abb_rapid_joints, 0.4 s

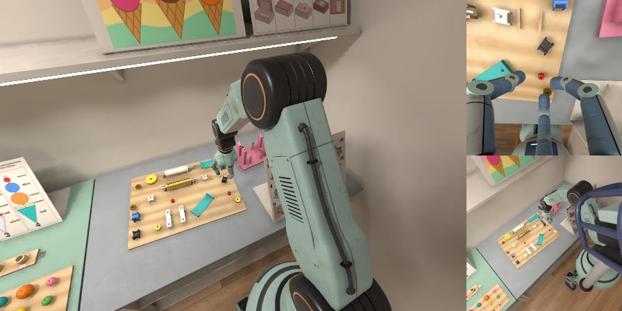R joints -1 34 103 -1 40 119, 499 5 127, -1 -1 -100, -46 -89 1, 36, tips 0 -40 147, 16 9 147, -16 9 147. Torso joints 322. Base. Camera 42 177 754, 63 -28 -72, -40 -91 0
MoveAbsJ [-0.7,33.9,103.0,-0.5,39.9,118.7], vmax, fine, tool0;
g_MoveTo 35.6;
Set_thumb [0.0,-39.5,147.0];
Set_index [16.5,9.3,146.7];
Set_middle [-16.4,9.3,146.7];
Set_torso [321.7];
Set_base [0.0,0.0,0.0];

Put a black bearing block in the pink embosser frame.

MoveAbsJ [0.5,43.2,95.3,-0.2,37.8,117.3], vmax, fine, tool0;
Set_thumb [0.0,-39.3,147.0];
Set_index [16.3,9.8,146.1];
Set_middle [-16.3,9.8,146.1];
